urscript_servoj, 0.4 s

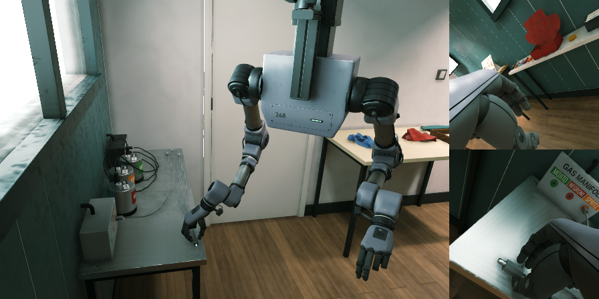R joints -40 2 100 -37 -44 77, 190 -344 24, -1 5 -100, 62 -78 -5, 20, tips 15 31 123, 22 65 125, 5 66 124, -11 40 65, -27 38 59. L joints -46 11 134 5 -32 0, 290 283 201, 32 -1 -95, -94 14 -32, 34, tips 15 -23 124, 23 -72 125, 5 -72 125, -11 -40 66, -27 -38 60. Torso joints 610. Base. Camera 1137 242 878, -83 -41 -38, -45 89 3
servoj([-0.6941, 0.0303, 1.7488, -0.6449, -0.7678, 1.3436]) # right
rq_move(203) # right
set_thumb([0.015, 0.031, 0.123]) # right
set_index([0.022, 0.065, 0.125]) # right
set_middle([0.005, 0.066, 0.124]) # right
set_ring([-0.011, 0.040, 0.065]) # right
set_little([-0.027, 0.038, 0.059]) # right
servoj([-0.8013, 0.1913, 2.3327, 0.0956, -0.5528, -0.0023]) # left
rq_move(164) # left
set_thumb([0.015, -0.023, 0.124]) # left
set_index([0.023, -0.072, 0.125]) # left
set_middle([0.005, -0.072, 0.125]) # left
set_ring([-0.011, -0.040, 0.066]) # left
set_little([-0.027, -0.038, 0.060]) # left
set_torso([0.610])
set_base([0.000, 0.000, 0.0000])

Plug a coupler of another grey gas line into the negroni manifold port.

servoj([-0.6798, 0.0314, 1.7053, -0.6632, -0.7440, 1.3702]) # right
rq_move(185) # right
set_thumb([0.015, 0.026, 0.124]) # right
set_index([0.022, 0.067, 0.125]) # right
set_middle([0.005, 0.067, 0.125]) # right
set_ring([-0.011, 0.040, 0.066]) # right
set_little([-0.027, 0.038, 0.060]) # right
servoj([-0.8014, 0.1927, 2.3325, 0.0953, -0.5525, -0.0006]) # left
set_index([0.022, -0.072, 0.125]) # left
set_base([0.000, 0.000, 0.0002])
